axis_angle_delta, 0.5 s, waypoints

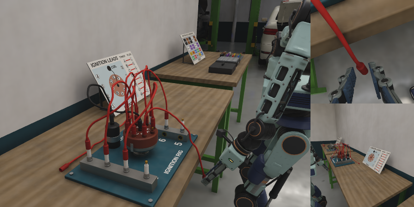R 233 422 745, 53 -5 -85, -11 -99 -1, 30. Base. Camera 98 1188 1328, 39 -85 -36, -91 -42 0

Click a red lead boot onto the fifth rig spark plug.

position: 0.0 0.0 0.0; gripper: 0.0
base: 0.0 0.0 0.0
